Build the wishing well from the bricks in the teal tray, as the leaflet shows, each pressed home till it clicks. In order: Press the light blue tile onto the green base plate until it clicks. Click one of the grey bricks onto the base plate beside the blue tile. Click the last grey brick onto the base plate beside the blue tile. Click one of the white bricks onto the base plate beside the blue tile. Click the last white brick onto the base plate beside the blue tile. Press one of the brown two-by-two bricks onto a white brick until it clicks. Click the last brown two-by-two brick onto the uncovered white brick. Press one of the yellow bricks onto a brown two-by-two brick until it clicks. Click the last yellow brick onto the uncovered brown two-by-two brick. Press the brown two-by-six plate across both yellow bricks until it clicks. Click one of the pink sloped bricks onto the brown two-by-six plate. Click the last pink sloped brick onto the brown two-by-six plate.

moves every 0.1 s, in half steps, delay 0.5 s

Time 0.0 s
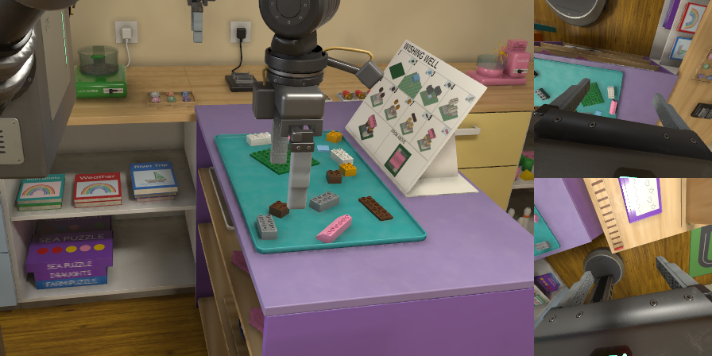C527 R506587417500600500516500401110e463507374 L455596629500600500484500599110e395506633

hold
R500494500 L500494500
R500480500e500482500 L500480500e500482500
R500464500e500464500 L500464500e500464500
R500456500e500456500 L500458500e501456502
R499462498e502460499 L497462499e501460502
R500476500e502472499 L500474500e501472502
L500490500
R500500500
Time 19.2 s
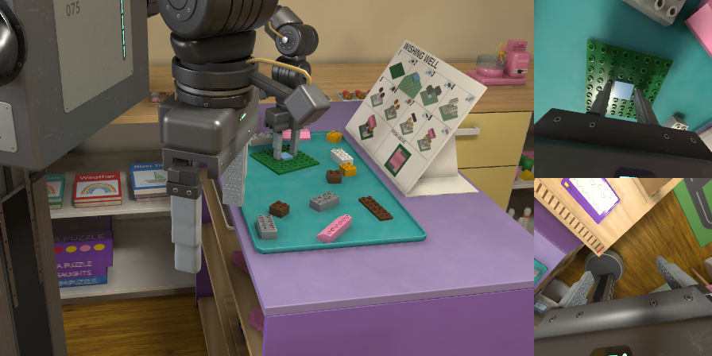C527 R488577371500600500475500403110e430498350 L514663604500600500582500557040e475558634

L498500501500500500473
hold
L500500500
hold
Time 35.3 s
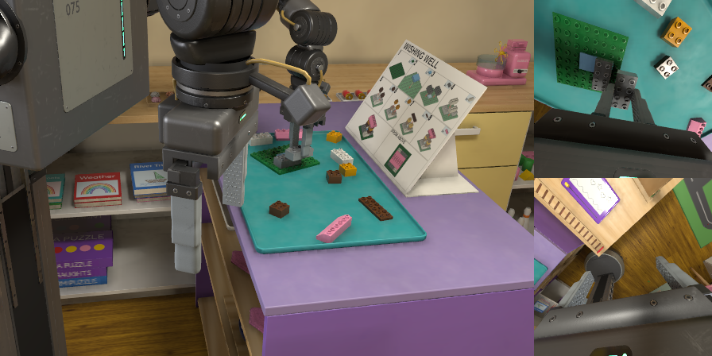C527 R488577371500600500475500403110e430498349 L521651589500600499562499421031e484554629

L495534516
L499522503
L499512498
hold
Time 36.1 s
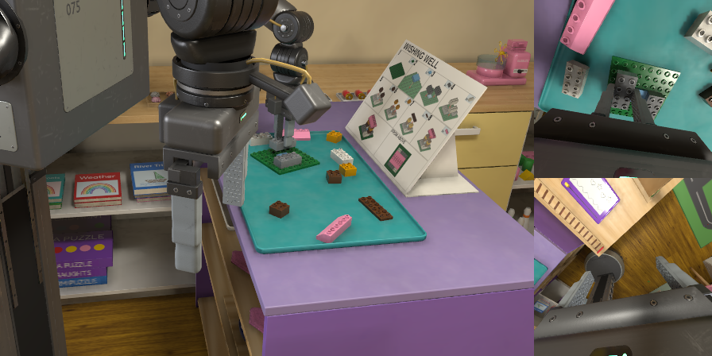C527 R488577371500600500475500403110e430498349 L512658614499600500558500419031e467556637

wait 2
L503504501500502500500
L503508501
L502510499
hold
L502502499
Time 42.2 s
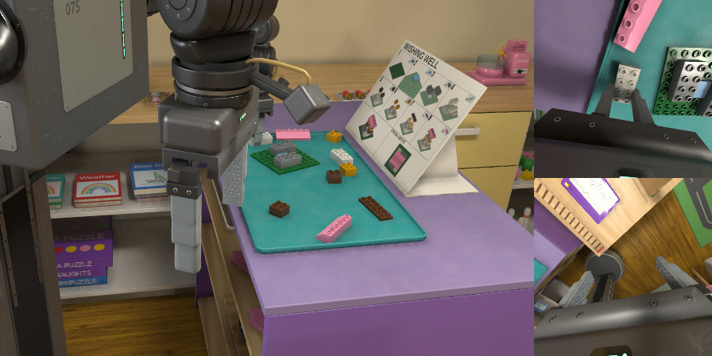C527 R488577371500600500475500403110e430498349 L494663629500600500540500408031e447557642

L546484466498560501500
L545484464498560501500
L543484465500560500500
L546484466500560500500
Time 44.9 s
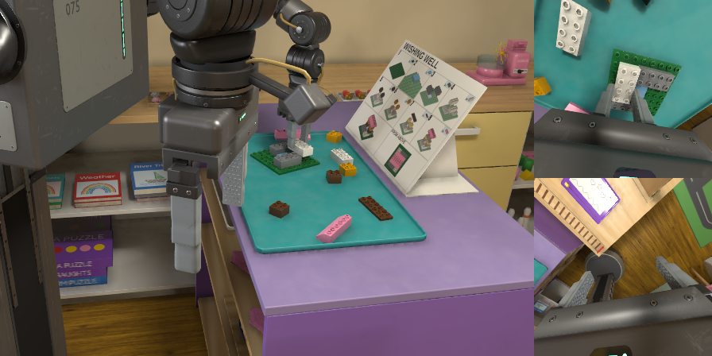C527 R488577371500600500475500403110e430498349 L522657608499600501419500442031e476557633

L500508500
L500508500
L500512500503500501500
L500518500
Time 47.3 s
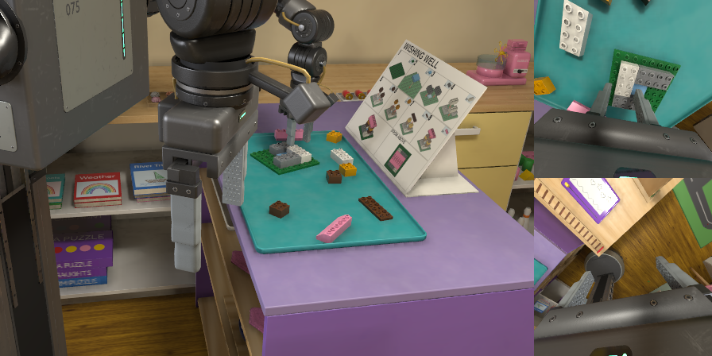C527 R487577371500600500475500403110e430498349 L523653608498600503417500444040e478556632

L561530492499514498500
L534534496499508498500
L513534500
L501520502
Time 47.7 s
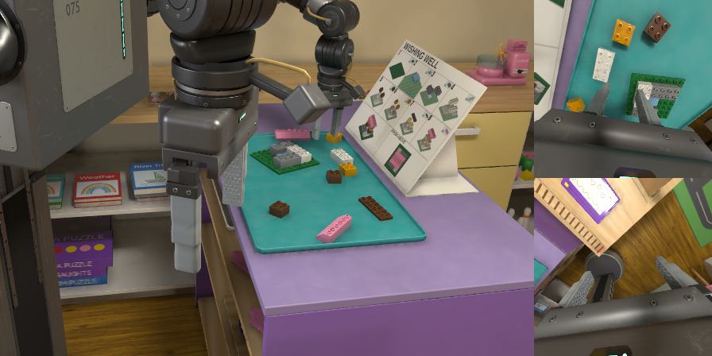C527 R488577371500600500475500403110e430498349 L541649606499600501411500453046e488555626

L500506500
hold
hold
hold
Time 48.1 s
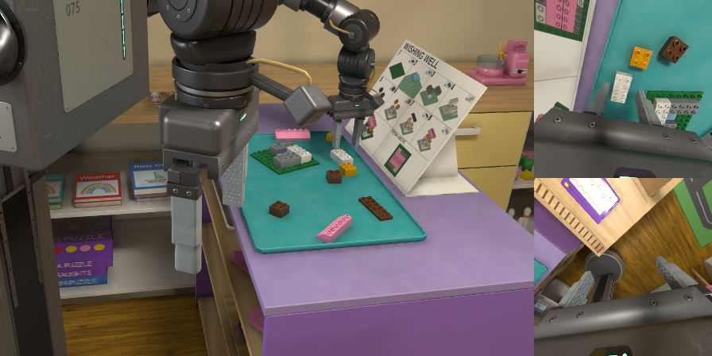C527 R488577371500600500475500403110e430498349 L552655604499600500408499461046e500556617

hold
hold
L498516501500502500500
L498530501
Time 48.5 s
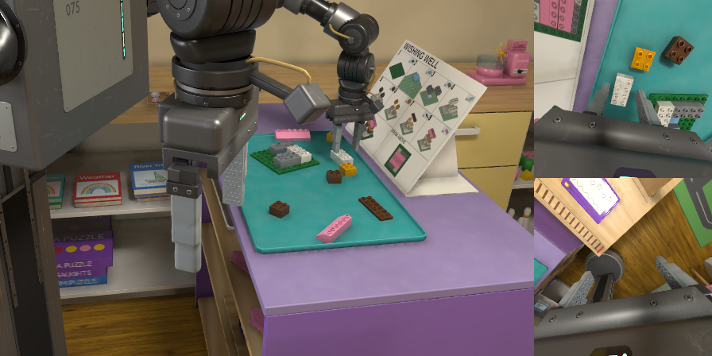C527 R488577371500600500475500403110e430498349 L552656604500600500408500461046e500557617

L500532500
L502524499
L500512500
hold
hold
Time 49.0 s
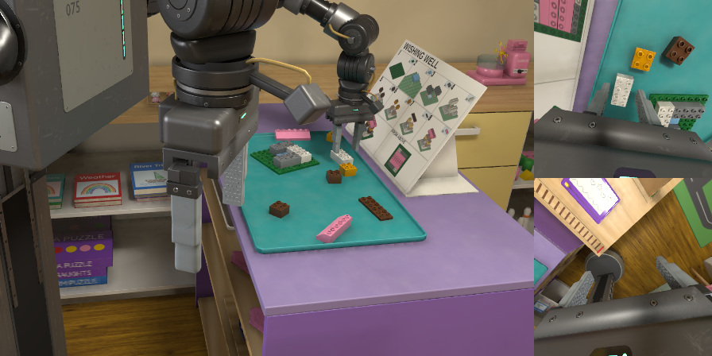C527 R488577371500600500475500403110e430498349 L552658604500600500408500461046e500558617

L499500498500500500477
hold
hold
hold
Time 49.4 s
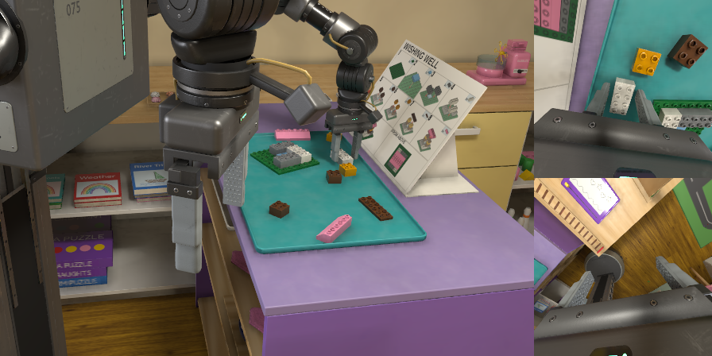C527 R488577371500600500475500403110e430498349 L552663604500600500408500462046e502560615

L500500500
hold
hold
L500500500500500500490
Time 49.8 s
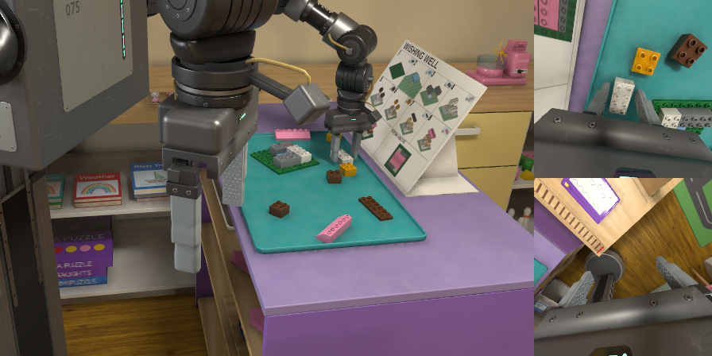C527 R488577371500600500475500403110e430498349 L552663604500600500408500461046e501560616

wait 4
L497482499500498500500
L490462498
L467452496500494500500
L440454496500490500500
L419464494500488500500
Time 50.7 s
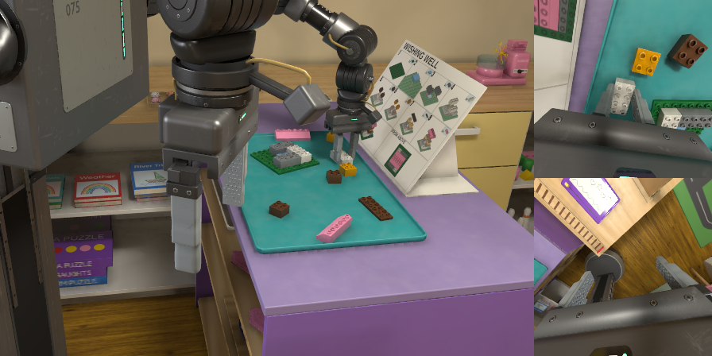C527 R488577371500600500475500403110e430498349 L552663604500600500408500461030e502560615

L407474493498488501500
L402480491498488501500
L403480490498488501500
L402480491498488501500
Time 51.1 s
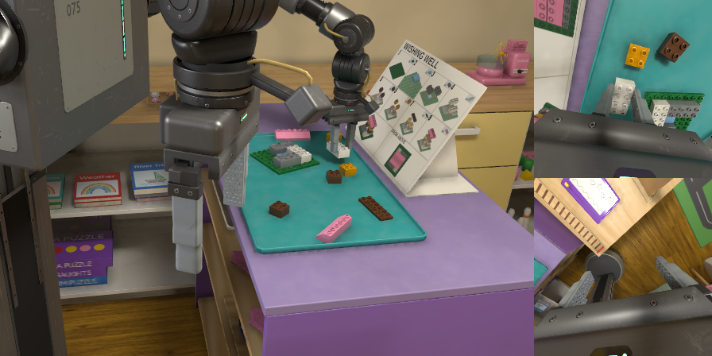C527 R488577371500600500475500403110e430498349 L547656604500600500409500459030e498557619

L403484490498486501500
L416502493500488500500
L435522495500490500500
L462532496499494503500
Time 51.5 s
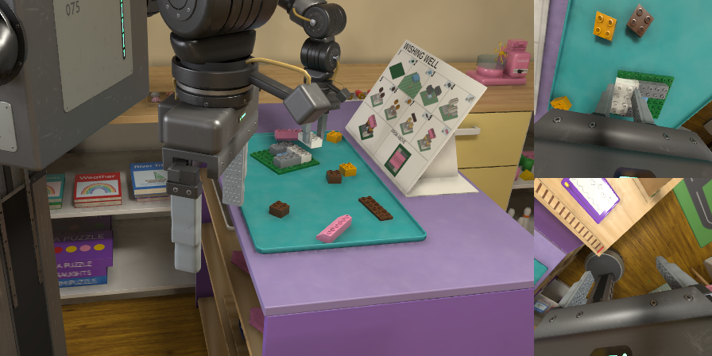C527 R488577371500600500475500403110e430498349 L528650602501600500413501451030e483555630

L486532498
L499524498
L500512500
L500504500
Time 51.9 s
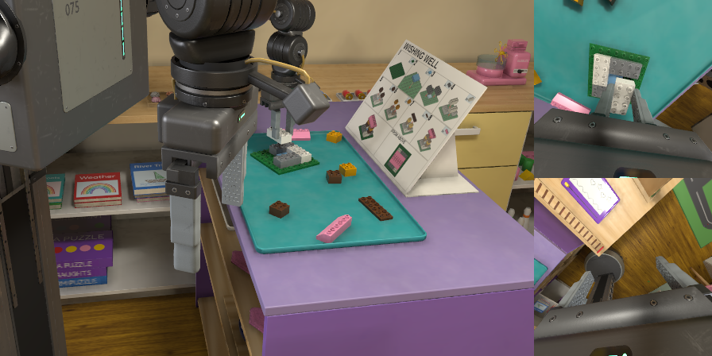C527 R487577371500600500475500403110e430498349 L510649601501600500418501443030e468555637

hold
L500500500
hold
hold
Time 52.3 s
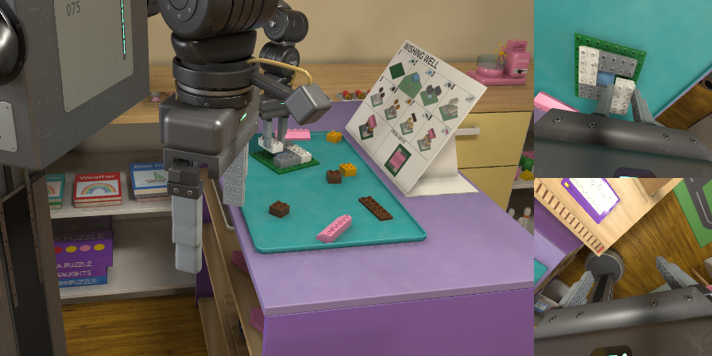C527 R488577371500600500475500403110e430498349 L506654600500600499419499442030e467556637

hold
hold
L500508500
L500516500
L503518501
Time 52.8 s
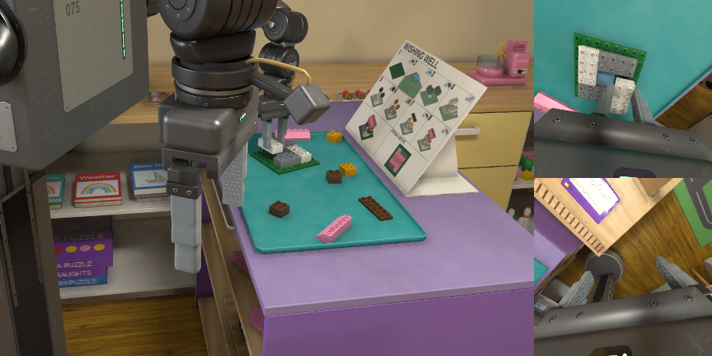C527 R488577371500600500475500403110e430498349 L506655600500600499419500442030e467556637

L504514500
L504512498
L502510499
L500508500
L500508500
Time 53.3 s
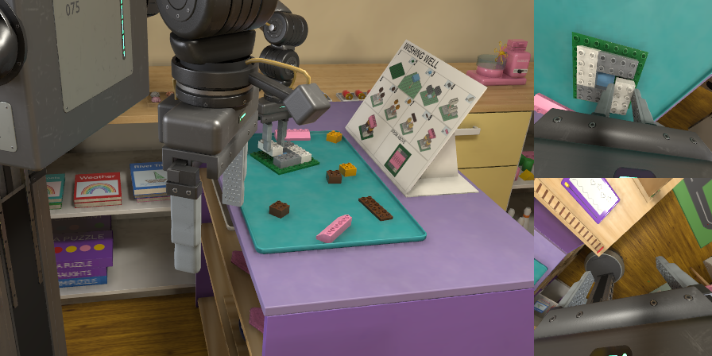C527 R488577371500600500475500403110e430498349 L506657600500600499419500442030e468557637

L500508500
L500508500
L500512500499500498500
L500518500496500497500
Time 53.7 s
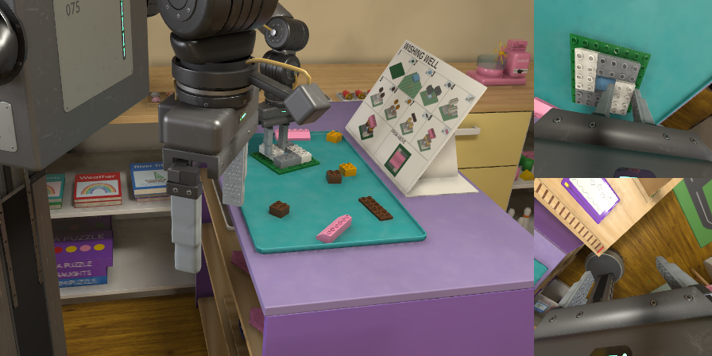C527 R488577371500600500475500403110e430498349 L507659600500600499419500442030e470557636

L500524500494500496500
L500530500
hold
L498526501497500499500
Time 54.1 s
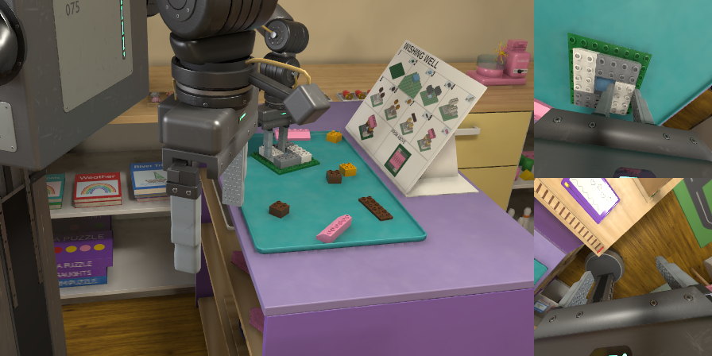C527 R487577371500600500475500403110e430498349 L507660600500600500419500442030e470557636

hold
hold
L498512501
L500502500499500503510
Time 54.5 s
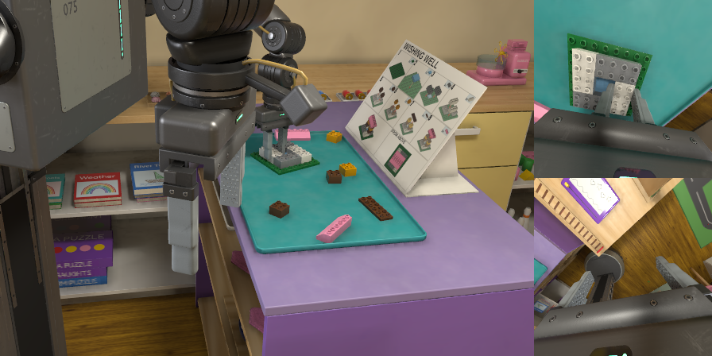C527 R487577371500600500475500403110e431498349 L507661600502600498418501442030e469557636

L500500500499500503509
hold
hold
L499494498
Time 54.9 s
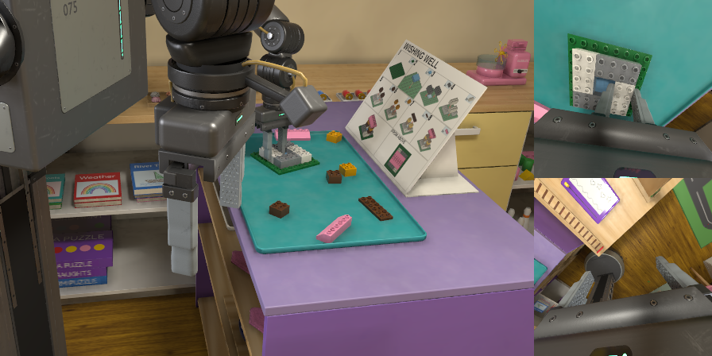C527 R487577371500600500475500403110e430498349 L507661600503600497418501442030e469557636

L500476500
L500456496
L501444470500494500500
L502446441500490500506
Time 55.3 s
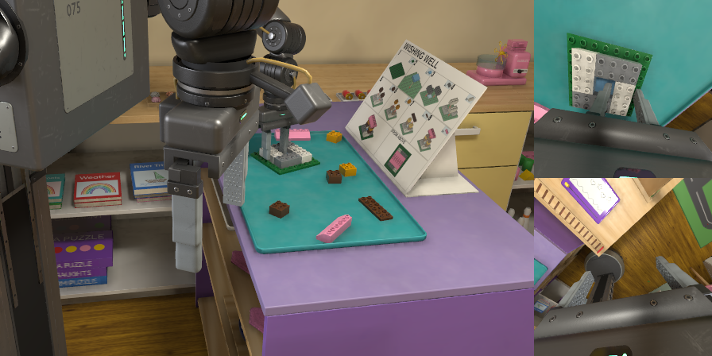C527 R488577371500600500475500403110e430498349 L507662600502600497418500442040e469558636

L504464411501486502500e568494475
L506486392502484504500e599496457
L508498386503484501500e614500441
L504502388503486501500e616500428
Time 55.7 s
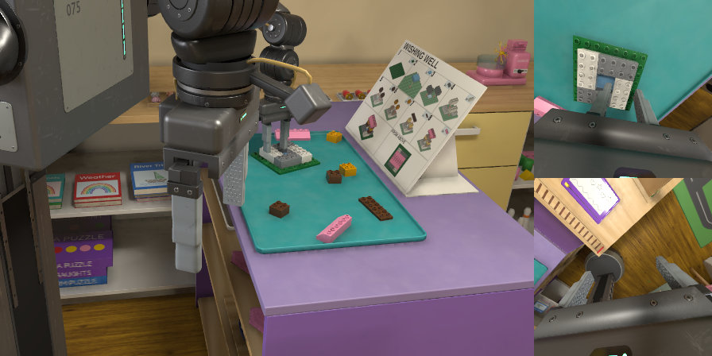C527 R488577371500600500475500403110e430498349 L507655599502600497419500442039e467557637

L504498386501486502500
L504498386499484503500
L504498386501484502500
L504502388501484502500
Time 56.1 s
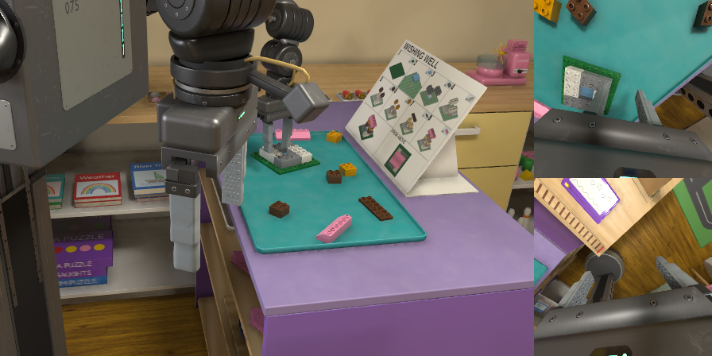C527 R487577371500600500474500403110e430498349 L508649580502600498425500434045e479555632

L504512397501484502500
L504526415501486502500
L502536450500492500500e532522444
L500538478
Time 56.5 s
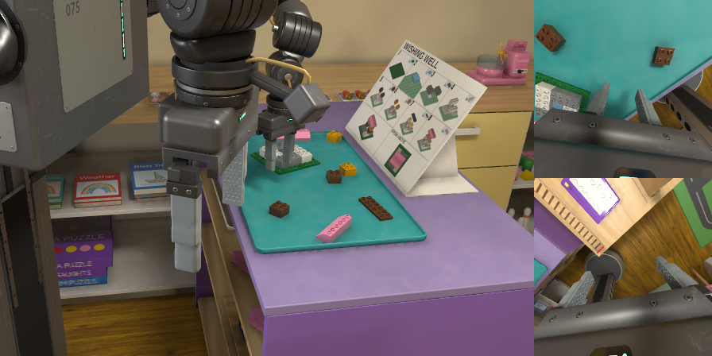C527 R488577371500600500475500403110e430498349 L509649560501600499432500427045e502556615

L498524496497498499500
hold
hold
L500500500
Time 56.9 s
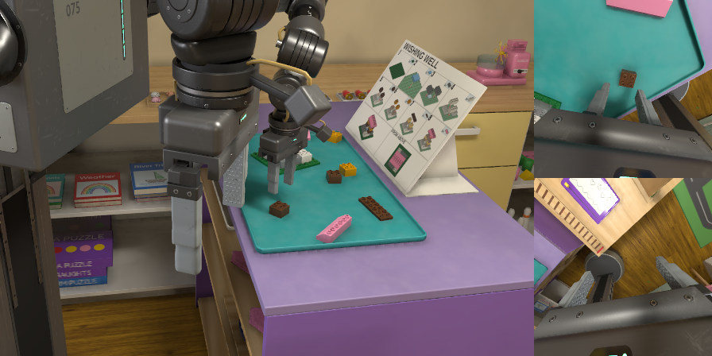C527 R488577371500600500475500403110e430498349 L510652537500600501441500419045e519559593

hold
hold
hold
L498514501
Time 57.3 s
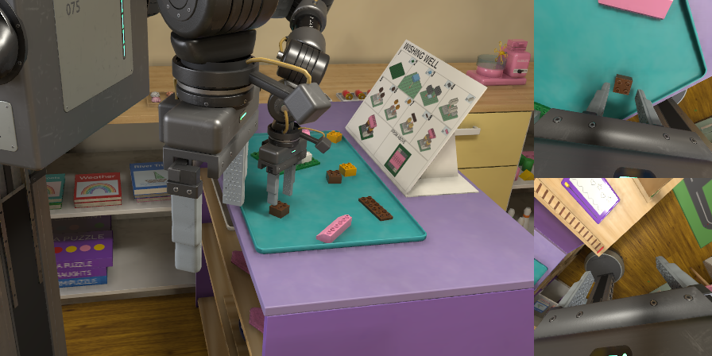C527 R488577371500600500475500403110e430498349 L510657536500600500442500419045e520562589

L500528500
L501532502
L501524502
L500514500
hold
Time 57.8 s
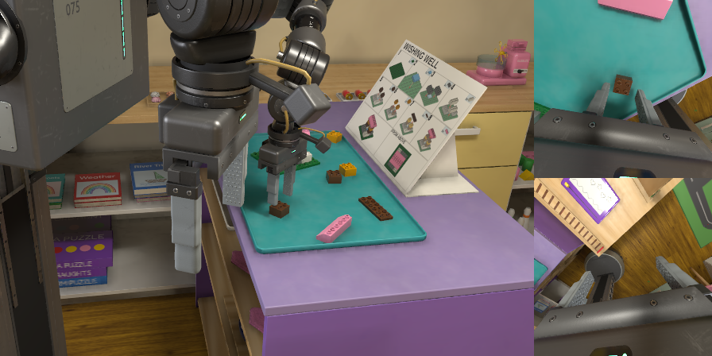C527 R488577371500600500475500403110e430498349 L510657536500600500442500419045e520562590

hold
L500498500500500500477
L500500500
hold
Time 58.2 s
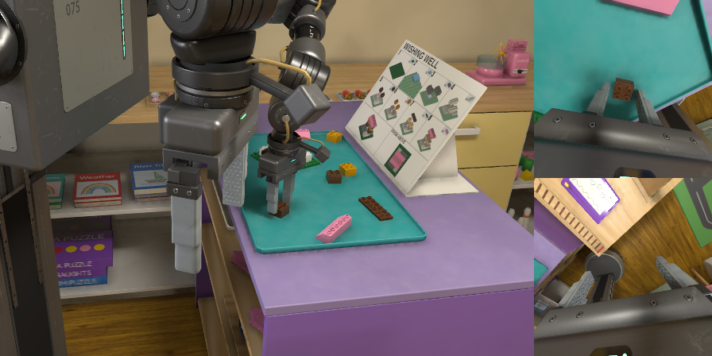C527 R488577371500600500475500403110e430498349 L510662536500600500442500419045e520566590

hold
hold
hold
hold
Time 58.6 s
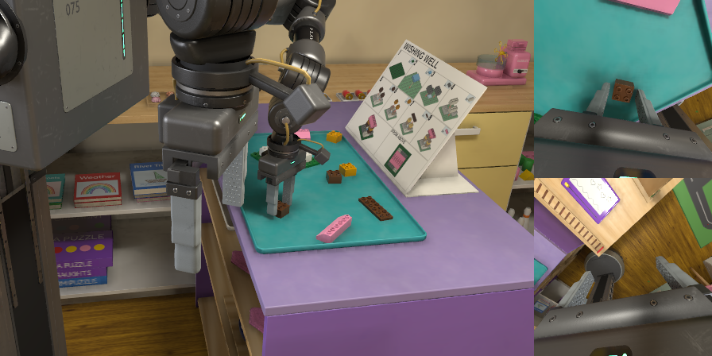C527 R488577371500600500475500403110e430498349 L510663536500600500442500419045e520567589

hold
L500478504500502500500
L500458513500504500500
L498452541500508500500
L496460572501512502500
L496470594501514502500
L496478607500514500500
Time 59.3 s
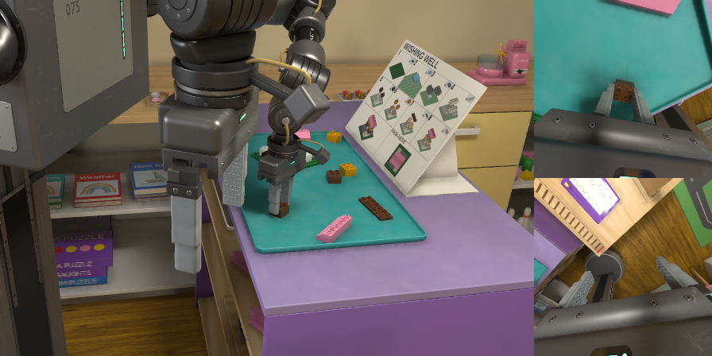C527 R488577371500600500475500403110e430498349 L510663536500600500442500419031e520567589

L495482610500514500500e411474600
L496482607500514500500e406476589
L496482607502514499500e400488581
L496482607502514499500e396494574
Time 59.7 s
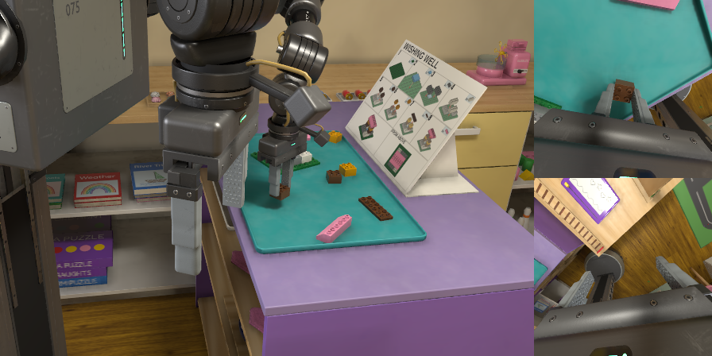C527 R488577371500600500475500403110e430498349 L510654544500600500437500422031e515560599

L496482607500516500500
L496486607500516500500
L495502597502514499500
L497518580503512501500
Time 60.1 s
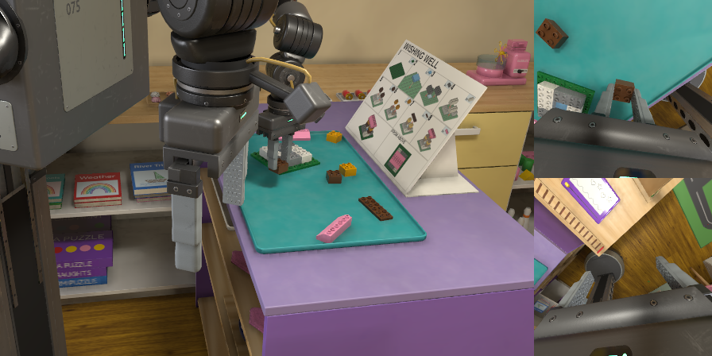C527 R488577371500600500475500403110e430498349 L509650566500600499429499429031e497555620

L499530547
L500534518500504500500
L499526503
L500512500
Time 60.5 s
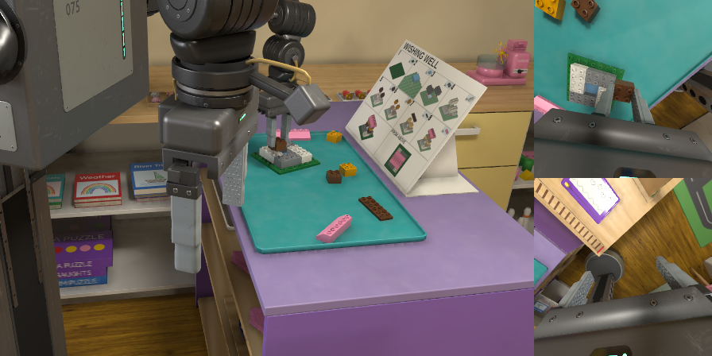C527 R488577371500600500475500403110e430498349 L508646588500600499422500437031e475555634

L502504499
hold
L500500500
hold
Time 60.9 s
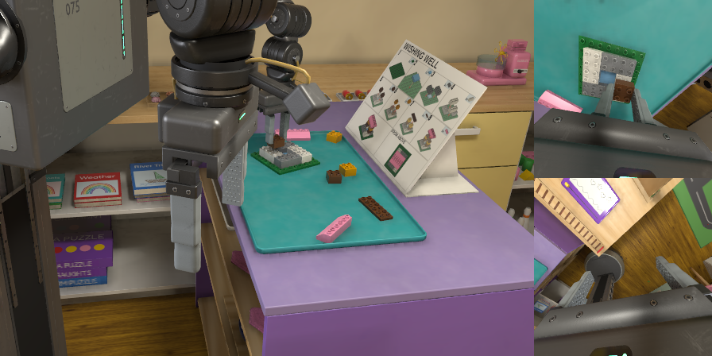C527 R488577371500600500475500403110e430498349 L508652600500600500419500442031e468556636

hold
hold
hold
L502504499
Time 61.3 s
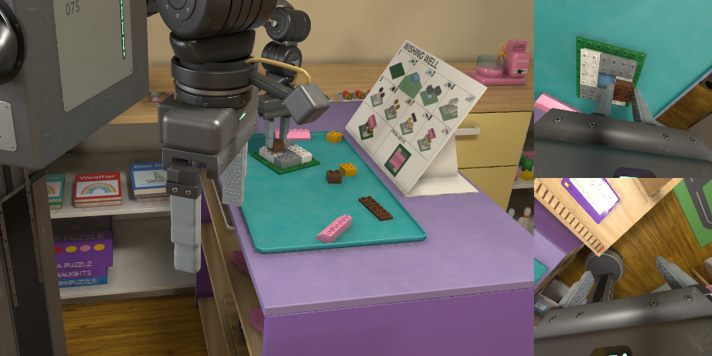C527 R488577371500600500475500403110e430498349 L508654600500600500418500442031e469556636

L502510499
L502514499
L500512500
L496506502
L493502504
L496502500
L503500496
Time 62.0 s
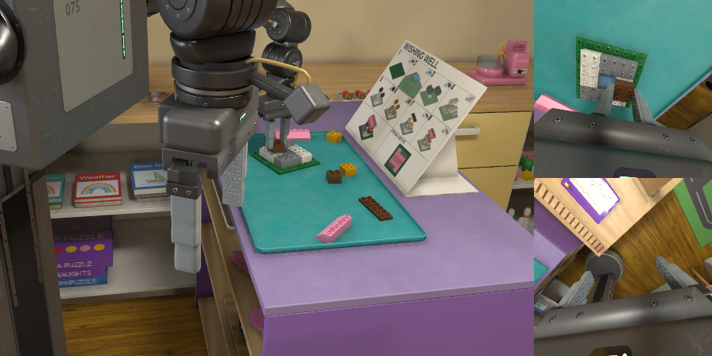C527 R488577371500600500475500403110e430498349 L508655600500600500418500442031e469556636

L503500496
L501504502
L499512503
L499520503
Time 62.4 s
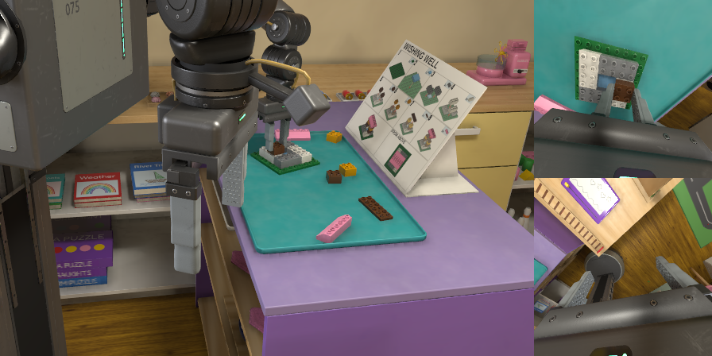C527 R488577371500600500475500403110e430498349 L508656600500600500418500442031e469556636

L499520503
hold
hold
L498508501
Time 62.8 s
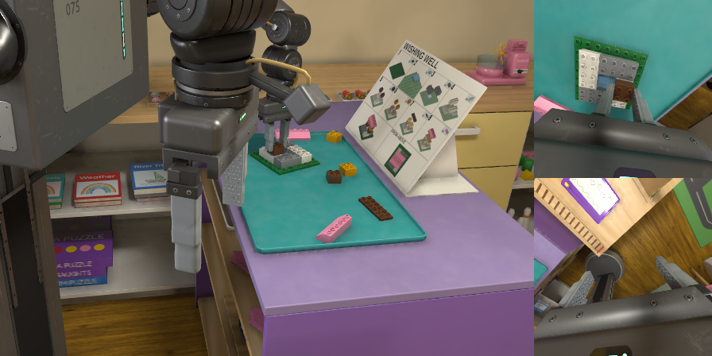C527 R488577371500600500475500403110e430498349 L508656599500600500418500442031e470556636

L498502501500500500510
L498500501500500500509
hold
hold
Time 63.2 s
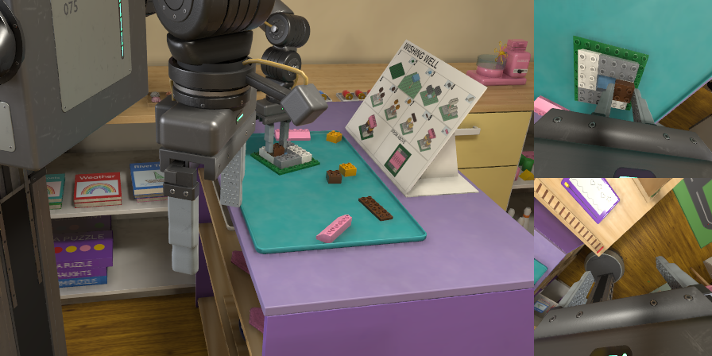C527 R487577371500600500475500403110e430498349 L508657599500600500418500442031e470557636

L499496498
L502478499
L509458496500504500500
L533454481500516500500
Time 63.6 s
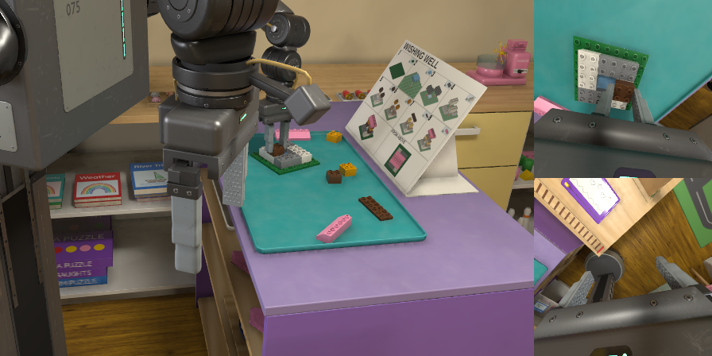C527 R488577371500600500475500403110e430498349 L508657600500600500418500442037e470557636

L558462464501526502506
L581480451501532502500e588490461
L594496446500534500500e600490450
L598504445500534500500e596490441
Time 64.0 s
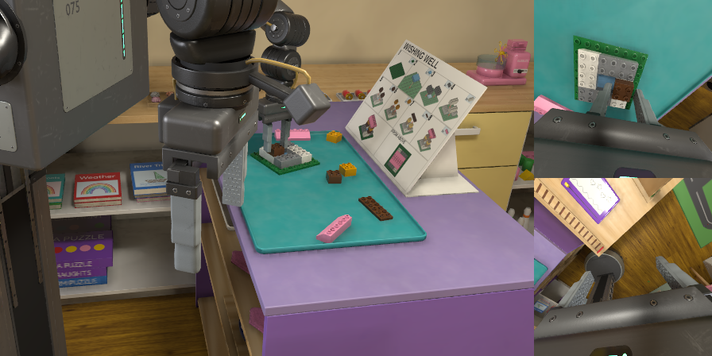C527 R488577371500600500475500403110e430498349 L508655599500600500418500442040e469556636

L593508445500534500500e591496437
L582518450500532500500e582502437
L569532459501528497500
L542538477501518497500
